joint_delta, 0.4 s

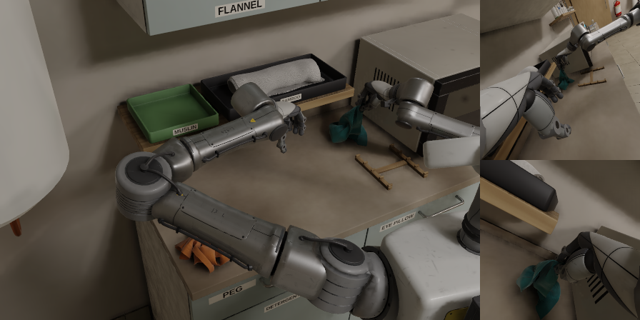R joints 62 48 -52 90 36 -50 57, 844 -181 148, 36 20 -91, 91 12 39, 0, tips 19 54 131, 26 61 136, 7 55 134, -11 52 132. L joints 87 79 -71 126 89 -41 28, 603 147 243, 8 -21 -97, -67 71 -21, 60, tips 12 -13 134, 24 -89 136, 7 -89 135, -11 -90 131. Torso joints 662. Base. Camera -419 521 996, 78 -18 -61, -23 -97 -1

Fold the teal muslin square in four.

R522530509527532504461500t503527484i494474488m499491495r500500500 L500500500500500500500501t500500500i500500500m500500500r500500500
